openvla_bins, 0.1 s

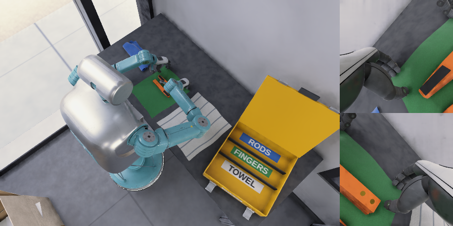R 82 -151 1495, 5 39 92, 71 -66 24, 40, tips 14 19 124, 21 74 125, 4 74 125. L -42 -294 1560, 5 38 92, -85 51 -16, 39, tips 15 -20 124, 21 -74 126, 4 -74 126. Base. Camera 1339, -4 -39 -92

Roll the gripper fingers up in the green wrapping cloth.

128 128 129 128 128 128 105 128 128 128 128 128 128 128 128 128 128 128 129 128 128 128 104 128 128 128 128 128 128 128 128 128 128 128 128
